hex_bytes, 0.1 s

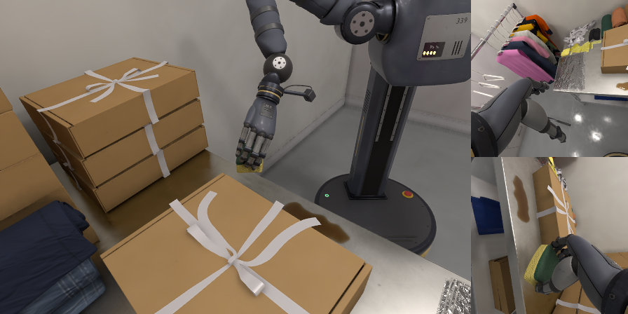R 4 414 565, -45 89 -2, -4 -4 -100, 79, tips 15 -1 124, 21 93 125, 4 92 125, -12 86 122, -27 88 109. L 432 117 412, 0 100 0, 8 0 100, 96, tips 15 12 123, 21 -106 124, 4 -106 125, -13 -107 122, -28 -104 102. Camera 498, -6 60 80, 100 10 0

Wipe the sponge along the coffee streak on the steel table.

84A885805797808733568800800800800800800800800800800800800800800800800800800800800800000800800800800800800800800800800800800800800800
